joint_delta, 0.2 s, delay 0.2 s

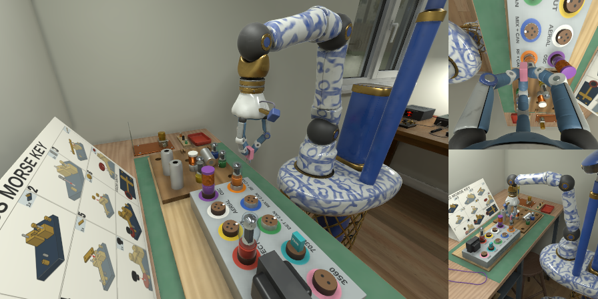R joints -16 8 -1 95 0 78 41, 450 104 200, -1 0 -100, 89 -45 -1, 8, tips 0 -13 146, 13 7 147, -8 4 146. Torso joints 577. Base. Camera 704 531 434, -36 -83 -44, -92 39 1

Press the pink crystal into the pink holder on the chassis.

R414562551425490507638492t501510495i488489492m508496496 B500500500
